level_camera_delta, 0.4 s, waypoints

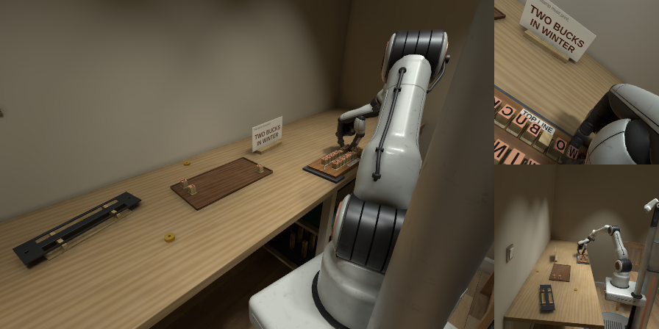R 417 419 976, -2 100 2, -66 -2 76, 5, tips 21 48 177, 23 84 178, 10 64 90, -14 61 79, -31 59 72. Base. Camera 1264, -1 46 89, 100 2 0

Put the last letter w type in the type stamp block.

R500500500500500500504t500497500i500503500m500500499r500500500l500500499 B500500500
